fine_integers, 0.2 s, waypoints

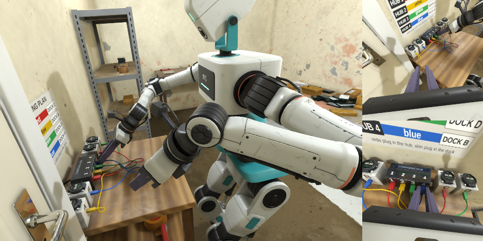R 593 -40 48, 71 6 -70, 9 -100 0, 16. L 408 298 182, 57 -42 -71, -60 -80 0, 19. Base. Camera 347 692 511, -13 -90 -41, -98 17 -7
59286,-4025,4816,-28639,-1219,-11959,1577,40825,29805,18215,25655,-8526,10582,1926,0,0,0

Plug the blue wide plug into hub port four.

59078,-4008,4826,-28709,-1312,-11880,2477,40711,29777,18242,25656,-8526,10586,1926,-28,-5,-4
